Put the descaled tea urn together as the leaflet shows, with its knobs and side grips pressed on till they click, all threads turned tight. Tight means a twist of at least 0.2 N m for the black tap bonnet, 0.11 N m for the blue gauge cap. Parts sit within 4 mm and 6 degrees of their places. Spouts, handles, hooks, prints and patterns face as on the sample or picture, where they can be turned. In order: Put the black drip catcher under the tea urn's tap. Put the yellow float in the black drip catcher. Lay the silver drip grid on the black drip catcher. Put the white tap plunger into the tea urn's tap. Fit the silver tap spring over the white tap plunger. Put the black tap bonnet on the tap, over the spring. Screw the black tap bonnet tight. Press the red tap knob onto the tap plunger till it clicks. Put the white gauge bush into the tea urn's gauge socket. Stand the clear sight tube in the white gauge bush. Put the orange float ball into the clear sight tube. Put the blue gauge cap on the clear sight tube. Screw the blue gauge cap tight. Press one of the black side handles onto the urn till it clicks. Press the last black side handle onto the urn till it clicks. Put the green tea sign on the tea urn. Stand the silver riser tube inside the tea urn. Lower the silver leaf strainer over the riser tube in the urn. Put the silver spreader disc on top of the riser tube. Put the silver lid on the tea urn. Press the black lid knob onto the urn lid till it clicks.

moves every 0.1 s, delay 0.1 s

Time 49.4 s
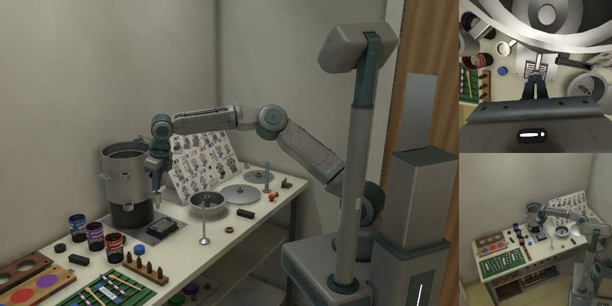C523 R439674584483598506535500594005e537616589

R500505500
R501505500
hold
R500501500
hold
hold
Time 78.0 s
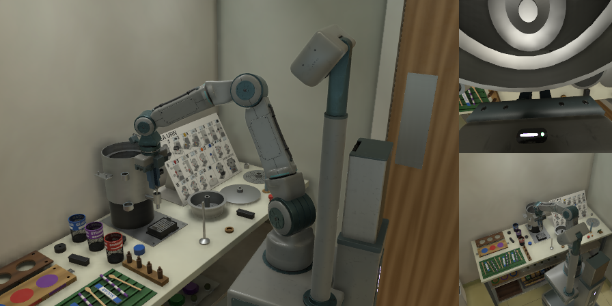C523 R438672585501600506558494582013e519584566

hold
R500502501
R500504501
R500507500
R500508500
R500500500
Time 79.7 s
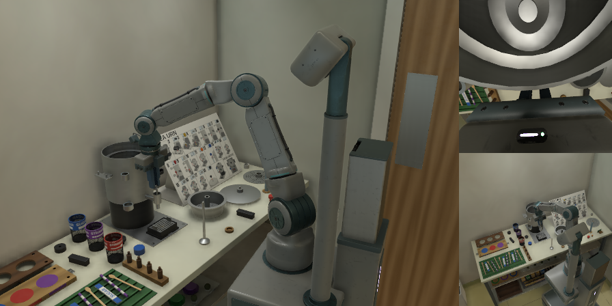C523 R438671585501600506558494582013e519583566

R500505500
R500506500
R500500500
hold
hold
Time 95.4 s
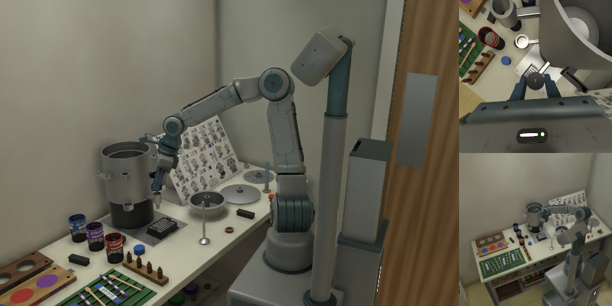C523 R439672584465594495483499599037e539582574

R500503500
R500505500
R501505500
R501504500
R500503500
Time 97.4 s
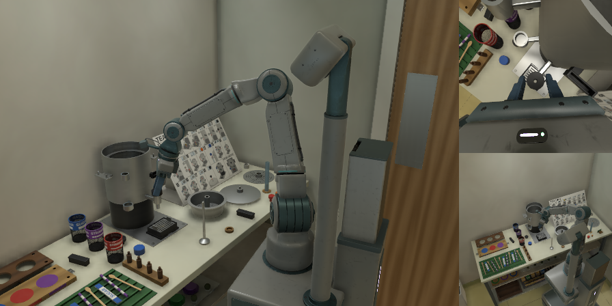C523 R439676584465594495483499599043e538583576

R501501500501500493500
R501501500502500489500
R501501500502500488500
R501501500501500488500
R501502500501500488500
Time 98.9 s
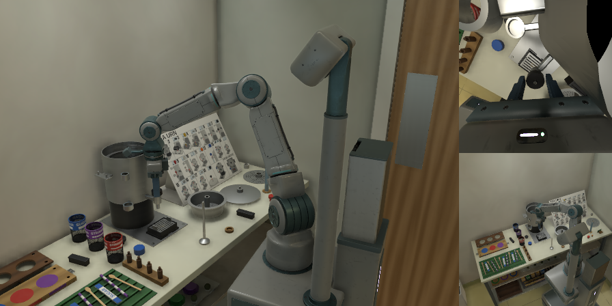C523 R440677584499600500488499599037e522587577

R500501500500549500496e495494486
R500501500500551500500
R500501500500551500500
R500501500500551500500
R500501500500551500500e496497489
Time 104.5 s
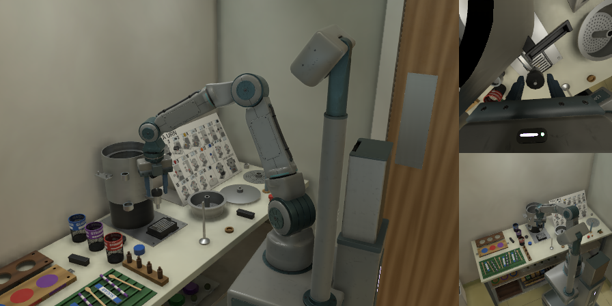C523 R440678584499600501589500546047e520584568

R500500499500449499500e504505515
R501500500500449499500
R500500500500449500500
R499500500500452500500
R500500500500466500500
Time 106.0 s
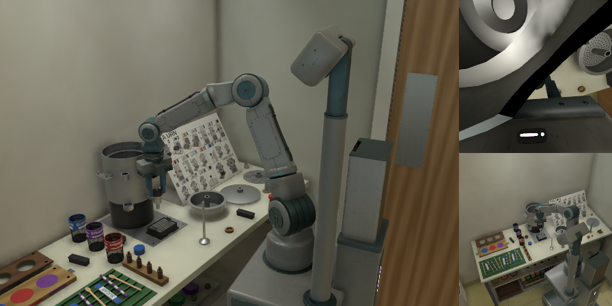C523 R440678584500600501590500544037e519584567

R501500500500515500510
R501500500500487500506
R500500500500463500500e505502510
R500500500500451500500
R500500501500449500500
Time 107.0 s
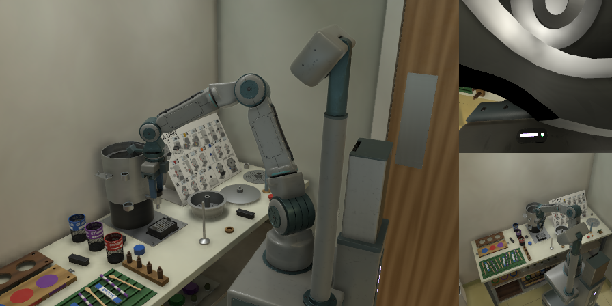C523 R440678584499600501508499600043e522587576

R500500500500485500492
R500500500500513500500
R500500499500537500500
R500500500500549500497e495495487
R500500500500551500500
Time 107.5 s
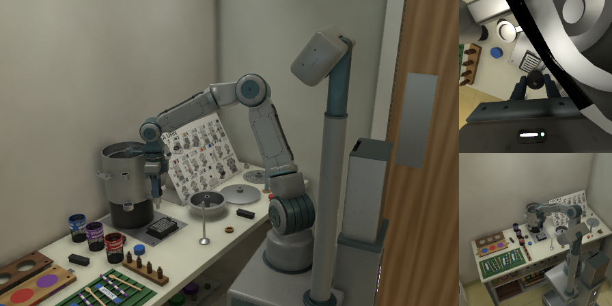C523 R440678584499600501520499598037e521586573

R500500500500551500500
R500500500500551500500
R500500500500551500500
R500500500500548500500e497497491
R500500500500534500500
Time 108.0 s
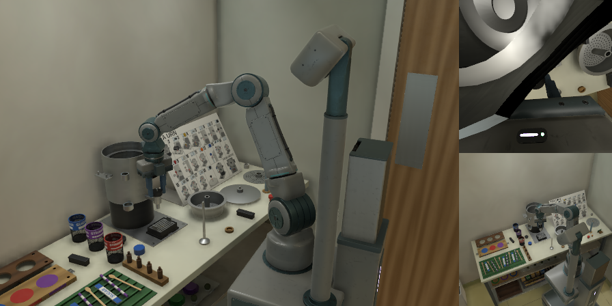C523 R440678584499600501590500544037e519584566

R500500501500515500510
R500500501500487500506
R500500500500464500500
R501500500500452500500
R501500500500449500500e506504514
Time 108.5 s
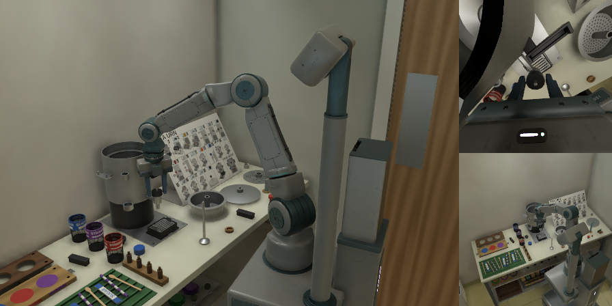C523 R440678584499600501584500554043e519584568

R500500500500449500500
R500500500500449500500
R500500500500449500500
R500500500500452499500e505507516
R500500500500466499500
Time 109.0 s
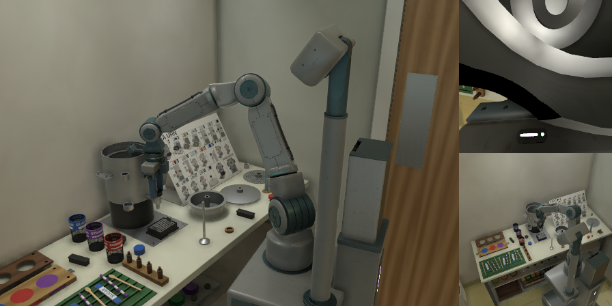C523 R440678584499600501508499600043e522587576

R500500500500485500492
R500500500500513500500
R500500500500537500500
R500500500500549500500
R500500500500551500496
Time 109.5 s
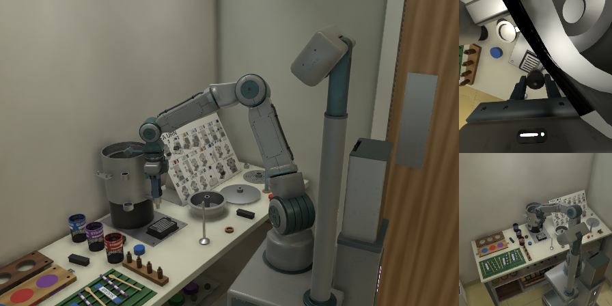C523 R440678584500600501520499598037e521586573

R500500500500551500500e496496488
R500500500500551500500
R500500500500550500500
R500500500501548500500
R500500500500534501500
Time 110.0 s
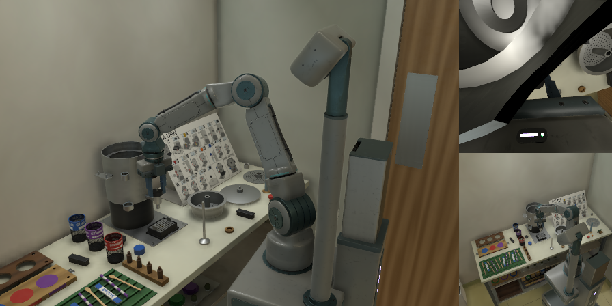C523 R440678584500600501590500544037e519584566

R500500501500519500500
hold
hold
R501500501500500500500
hold
R501500500500497500510
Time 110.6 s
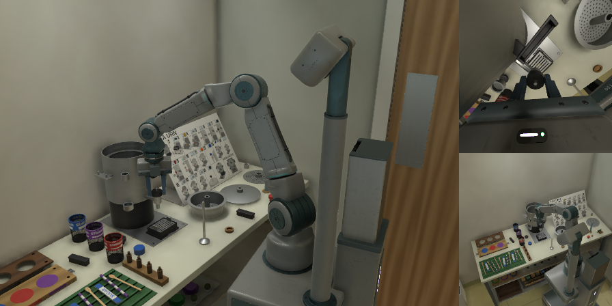C523 R440678584499600501598500520037e518583565

R500500500500479500506e503501507
R500500500500461500500
R500500501500451500500
R500500500500449500500
R500500500500449500500e506505514
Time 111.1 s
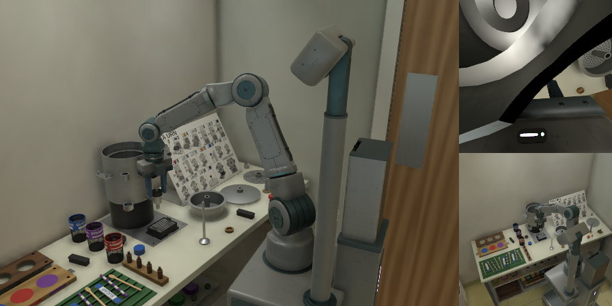C523 R440678584499600501566500575043e520585570

R500500500500449500500
R501500500500449500500
R500500500500452500500e505506515
R500500500500466500500
R500500500500485500492
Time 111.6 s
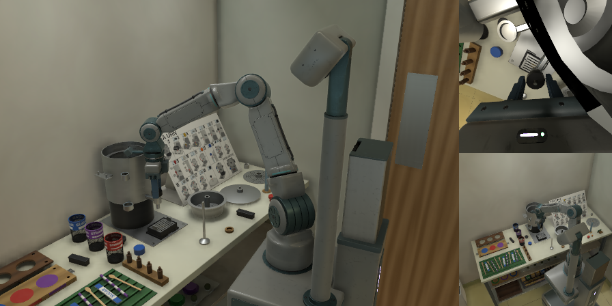C523 R440678584499600501493499600043e522587576

R500500499500513500500
R500500499500537500500
R500500500500549500496e495494486
R500500500500551500500
R500500500500551500500
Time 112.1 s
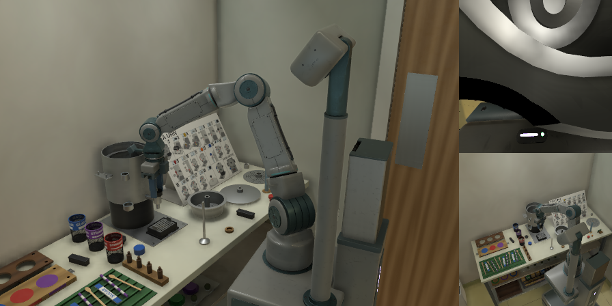C523 R440678584499600501546500589037e521585572

R500500500500551500500
R500500500500551500500e496497489
R500500500500548500500
R500500501500534500500
R500500501500515500510
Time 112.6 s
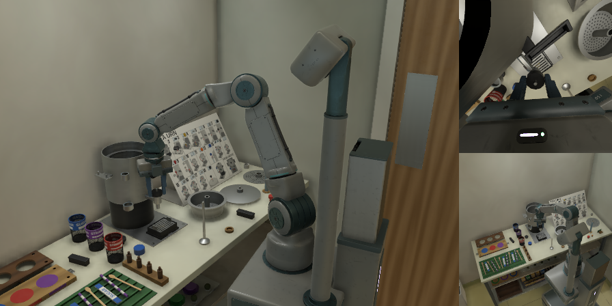C523 R440678584499600501596500527037e518584566

R500500501500487500506
R500500500500463500500
R500500499500451500500e505503512
R501500500500449500500
R501500501500450500500
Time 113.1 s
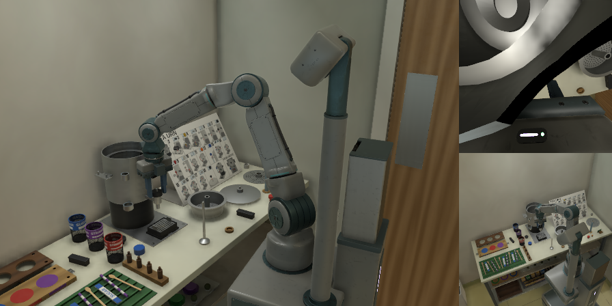C523 R440678584499600501566500575043e520585570

R500500500500450500500e505506515
R500500499500449500500
R500500500500452500500
R500500500500466500500
R500500500500485500491
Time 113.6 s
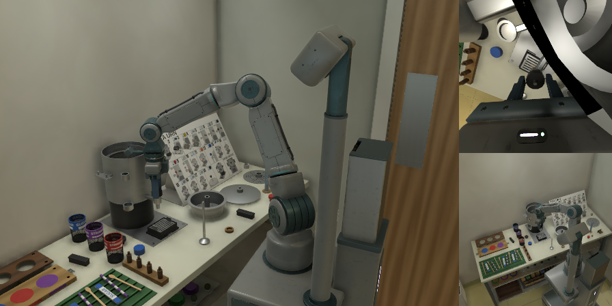C523 R440678584499600501490499600043e522587577

R500500500500513500500
R500500500500536500500
R500500500500548500500e495495487
R500500500500551500496
R500500500500551500500
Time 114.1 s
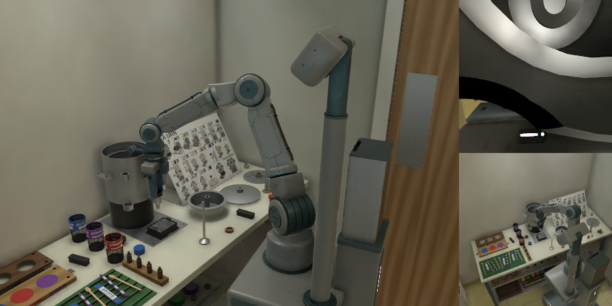C523 R440678584499600501546500589037e520585572

R500500500500551500500
R500500500500551500500e496497490
R500500500500548500500
R500500500500534500500
R500500501500515500510
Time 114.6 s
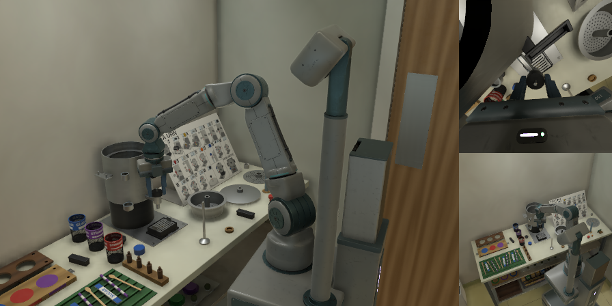C523 R440678584499600501596500527037e518584566

R500500501500487500506
R500500500500464500500
R500499499500452500500
R501500500500449500500e506504514
R500500500500449500500
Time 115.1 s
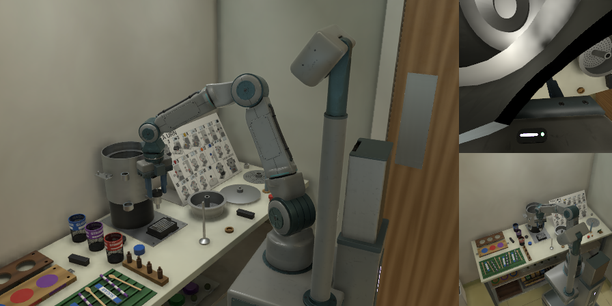C523 R440678584499600501566500575043e520585570

R500500501500449500500
R500500500500449500500
R500500500500452500500e505507516
R500500500500466500500
R500500500500485500491
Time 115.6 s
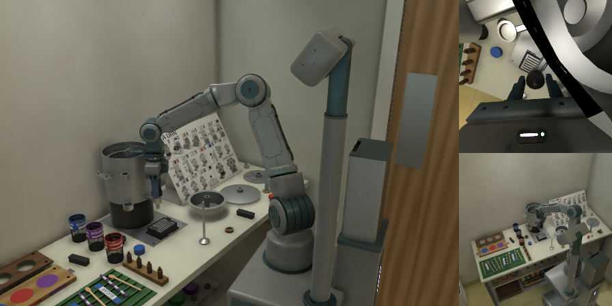C523 R440678584499600501490499599043e522588577

R500500499500513500500
R500500499500537500500
R500500500500549500500
R500500500500551500500e495495487
R500500500500551500496
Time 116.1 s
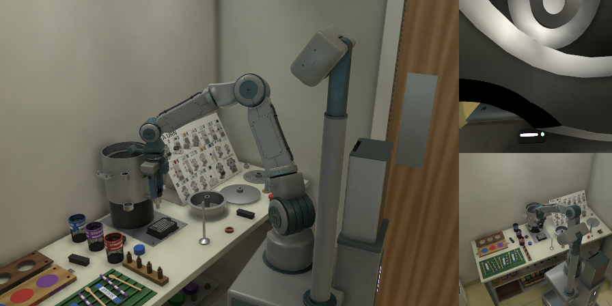C523 R440678584499600501546500589037e520585571

R500500500500551500500
R500500500500551500500
R500500500500548500500
R500500500500534500500
R501500500500518500500
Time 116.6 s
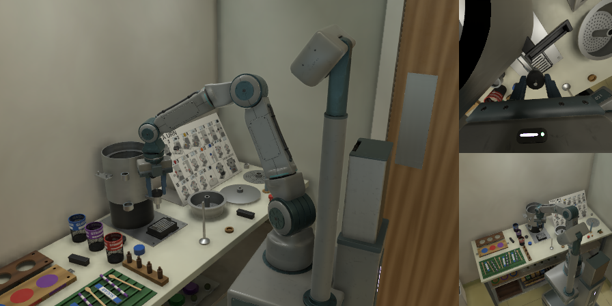C523 R440678584499600501597500526037e518583565

R501500500500507500500
hold
hold
R501500500500479500510e503502508
R501500500500459500506
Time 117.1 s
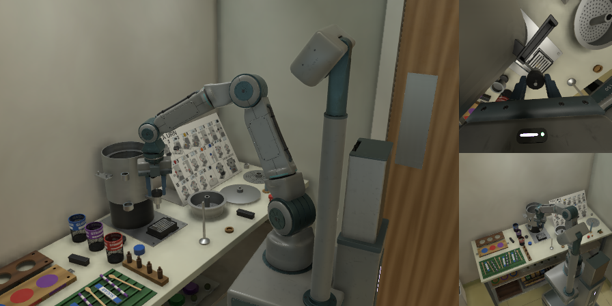C523 R440678584499600501595500530047e518584566

R500500501500450500500
R499500500500449500500
R500500500500449500500e505505515
R500500500500449500500
R500500500500449500500
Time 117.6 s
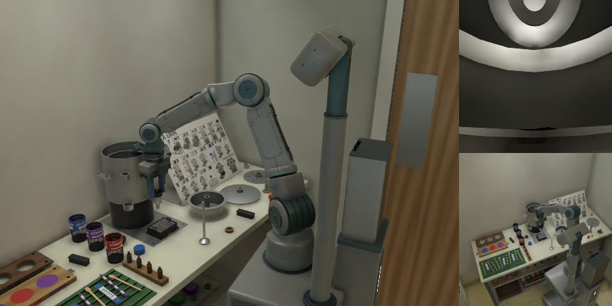C523 R440678584499600501535499594043e521586573

R500500500500452499500
R500500500500466499500
R500500500500485500491
R500500500500513500500
R500500500500537500500e498496491
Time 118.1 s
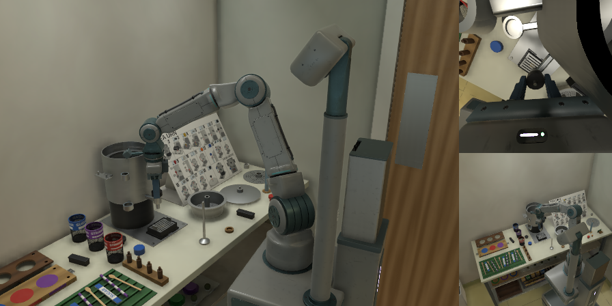C523 R440678584499600501494499600037e521587576

R500500500500549500500
R500500500500551500496
R500500500500551500500
R500500500500551500500
R500500500501551500500e497496489
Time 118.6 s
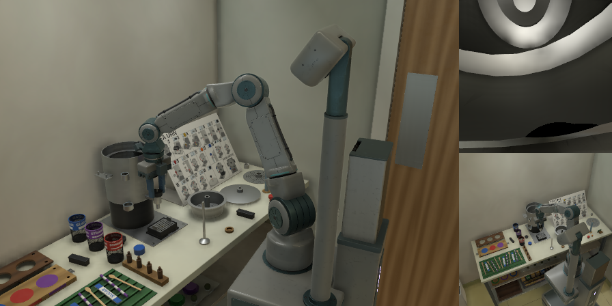C523 R440678584500600501568500573037e520585570

R500500500501548500500
R501500500500534500500
R501500500500515500510
R501500500500487500506
R501500500500463500500
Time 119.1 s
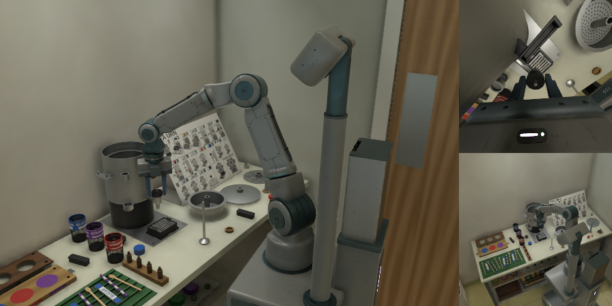C523 R440679584499600501595500531043e518584566

R500500500500451500500
R500500500500449500500e505505514
R500500500500450500500
R500500501500450500500
R500500500500449500500
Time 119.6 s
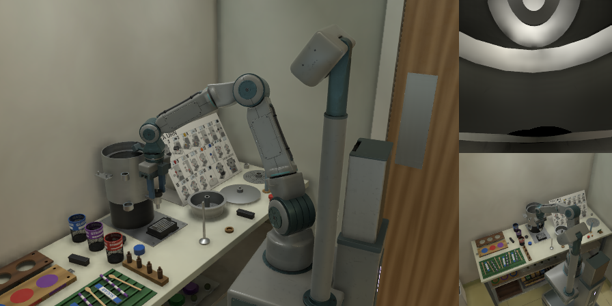C523 R440678584499600501544499590043e520585571

R500500500500451500500e505507516
R500500500500466500500
R500500500500485500491
R499499499500513500500
R500500499500537500500
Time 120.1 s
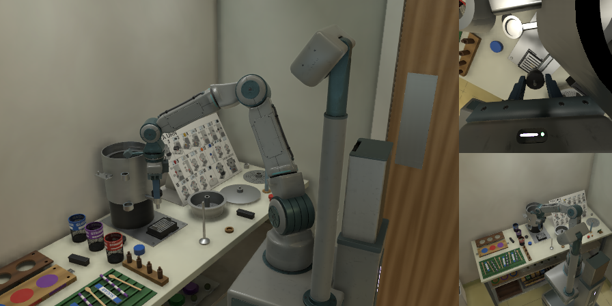C523 R440679584499600501494499600037e522587576

R500500500500549500500
R500500500500551500500e495495488
R500500500500551500496
R500500500500551500500
R500500500500551500500
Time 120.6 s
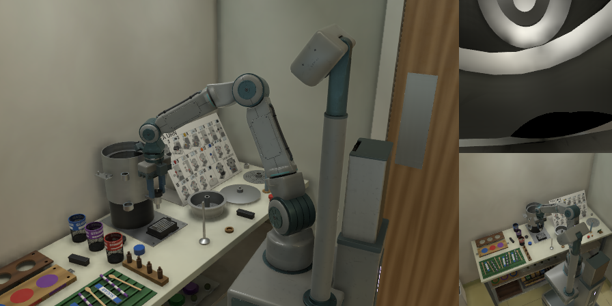C523 R440679584499600501575500566037e519584569

R500500500500548500500
R500500501500534500500
R500500501500515500510
R500500501500487500506e503501505
R500500500500463500500
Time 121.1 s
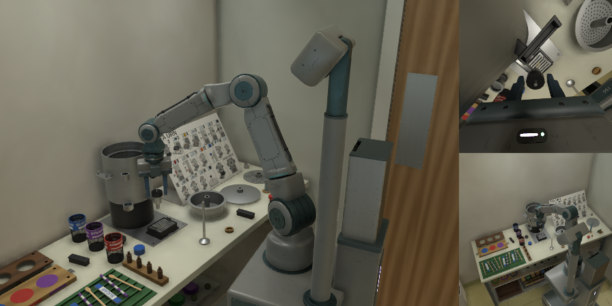C523 R440679584500600501595500531043e518584566

R501500500500451500500
R500500500500449500500
R500500500500449500500e506505515
R500500500500449500500
R500500500500449500500
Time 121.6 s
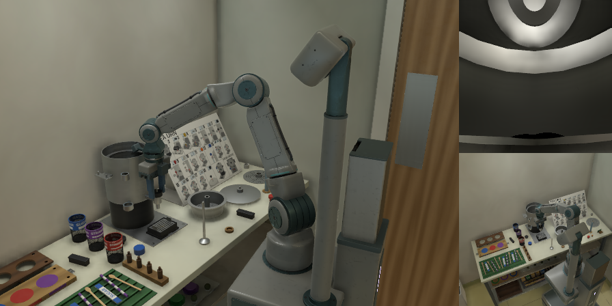C523 R440679584499600501535499594043e521586573

R500500499500452499500
R500500500500466500500
R500500500500485500491
R500500500500513500500e499499499
R500500500500537500500
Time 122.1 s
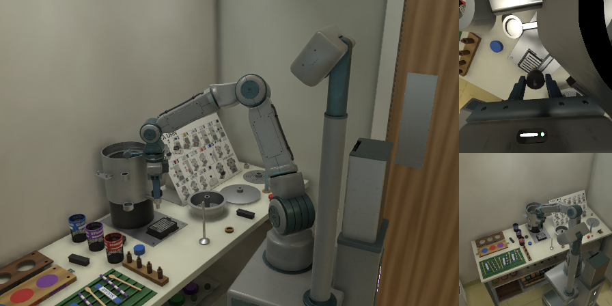C523 R440679584499600501488499599037e522587576

R500500500500549500500
R500500500500551500500
R500500500500551500496
R500500500500551500500e496497489
R500500500500551500500
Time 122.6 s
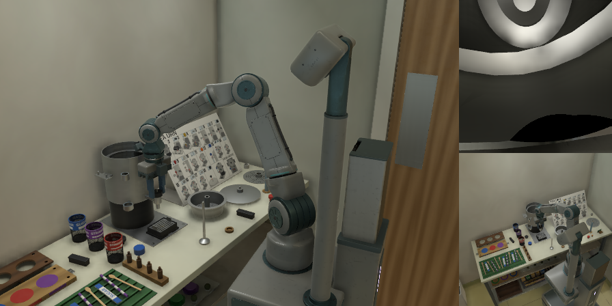C523 R440679584500600501575500567037e519584569

R500500501500548500500
R500500501500534500500
R500500501500519500500
hold
R500500501500502500500
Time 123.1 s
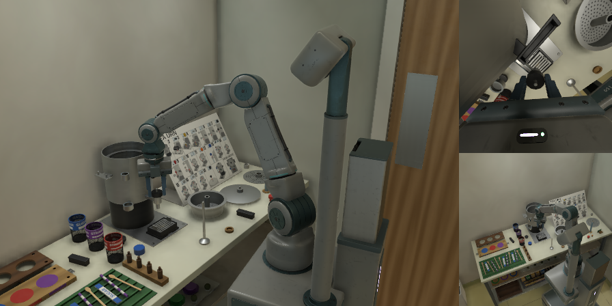C523 R440679584500600501598500520037e518584565

hold
hold
R500500501500479500510
R500500501500459500506e505502510
R500500501500449500500
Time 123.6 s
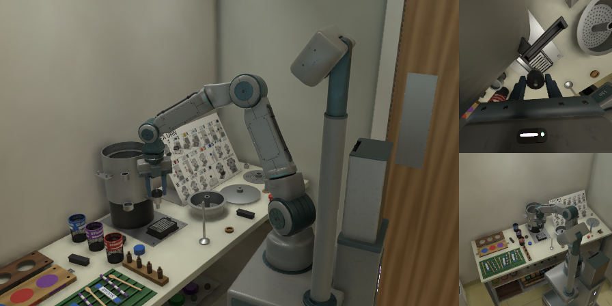C523 R440679584500600501589500546043e518584567

R501500500500449500500
R500500499500449500500e506504514
R500500499500449500500
R500500500500449500500
R500500500500452500500
